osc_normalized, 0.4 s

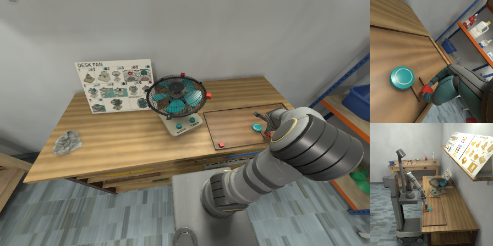R 307 -351 52, 0 0 -100, 29 -96 0, 9, tips 12 23 104, 13 52 106, 5 37 55. Base. Head -9 53. Camera 13 147 607, 60 -9 -79, -15 -99 0

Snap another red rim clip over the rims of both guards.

[0.206, 0.257, 0.195, 0.003, -0.003, 0.452, 1.00, 0.000, 0.000, 0.000, 0.000, 0.000, 0.000, 0.001, 0.007, -0.017, 0.000, 0.000, 0.000, 0.000, 0.000]
